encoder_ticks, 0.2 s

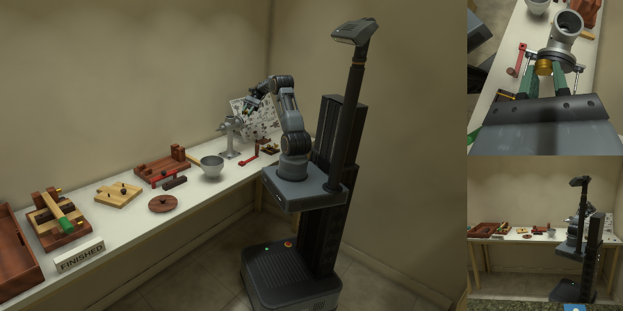R joints 92 37 76 40 106 -153, 158 -444 248, 64 52 -57, 74 -61 27, 27. Torso joints 512. Base. Camera 674 1051 745, -25 -86 -44, -96 28 2
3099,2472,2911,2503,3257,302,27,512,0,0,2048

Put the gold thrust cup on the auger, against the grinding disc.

3125,2543,2873,2535,3263,362,0,512,0,0,2048
